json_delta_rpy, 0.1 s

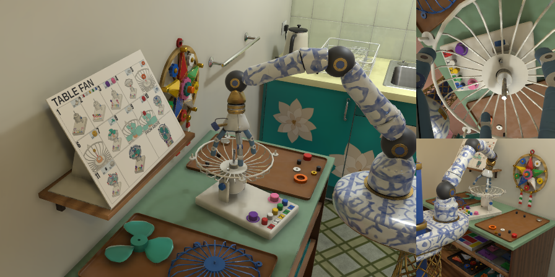R 557 170 220, -12 20 -97, 51 -83 -23, 142, tips 0 -82 146, 71 41 146, -71 41 146. Base. Camera 114 1444 1007, 35 -81 -47, -91 -41 2

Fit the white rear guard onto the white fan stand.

{"arm": {"position": {"x": 4.2, "y": -6.9, "z": -5.8}, "rotation": {"roll": -2.5, "pitch": -1.5, "yaw": 0.0}}}
